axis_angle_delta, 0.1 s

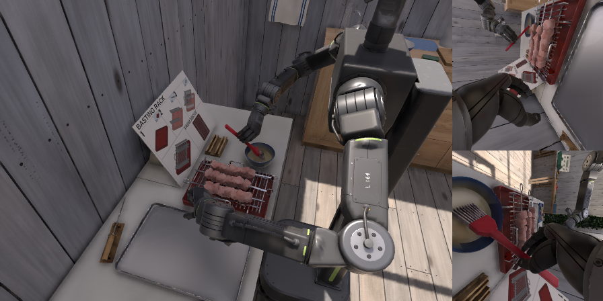R 395 1 134, 63 24 -74, -39 92 -4, 13, tips 12 25 104, 18 50 106, 3 50 105, -11 49 102, -23 46 92. L 442 406 187, 70 0 -71, 0 100 0, 38, tips 13 -14 105, 20 -65 105, 6 -65 105, -8 -34 55, -18 -33 50. Base. Camera 207 840 858, 21 -70 -68, -95 -30 1

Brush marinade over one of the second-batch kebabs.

right position: 0.3 0.1 -0.9; rotation: -0.99 -0.11 0.03 0.1; gripper: 0.0; thumb: -0.1 1.6 -0.5; index: 0.0 -0.9 -0.3; middle: 0.0 -0.5 -0.2; ring: 0.0 -0.2 -0.1; little: 0.0 0.0 0.0
left position: 0.0 0.0 0.0; rotation: 1.00 -0.03 -0.07 0.1; gripper: 3.8; thumb: 0.0 -0.1 0.0; index: 0.0 0.0 0.0; middle: 0.0 -0.1 0.0; ring: 0.0 0.0 0.0; little: 0.0 0.0 -0.1
base: 0.0 0.0 0.0
